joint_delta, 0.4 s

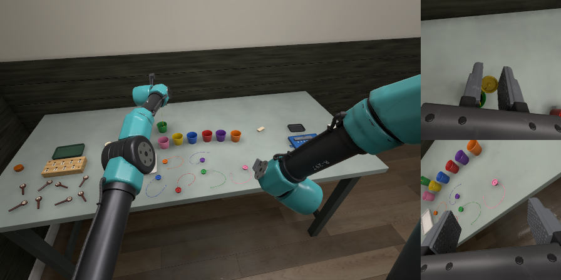R joints -9 17 145 31 -43 172, 478 -257 203, 83 -3 -55, -28 -88 -38, 94. L joints -8 77 23 -10 29 168, 1007 131 184, 78 -24 -58, -29 -96 0, 24. Camera 54 -9 729, 75 -8 -66, -11 -99 0

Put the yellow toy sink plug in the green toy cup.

L499486543496476504492
